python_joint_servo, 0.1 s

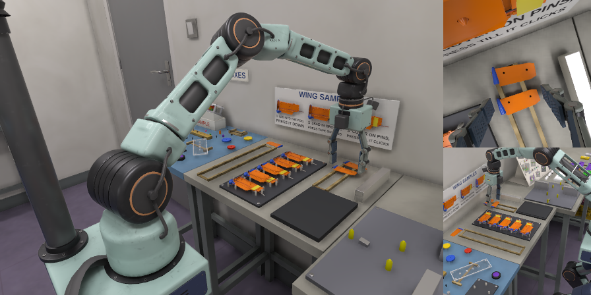R joints -9 51 -31 66 26 65 -16, 666 -80 28, 7 -1 -100, -10 -99 0, 82. Torso joints 209. Base. Camera -116 -423 423, 59 71 -38, 75 -66 -7
arm.servo_j([-0.157, 0.882, -0.536, 1.160, 0.457, 1.143, -0.274])
arm.gripper.move(0.082)
torso.move(0.209)
base.move(0.000, 0.000, 0.000)

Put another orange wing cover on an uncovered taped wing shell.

arm.servo_j([-0.156, 0.887, -0.531, 1.171, 0.461, 1.118, -0.279])
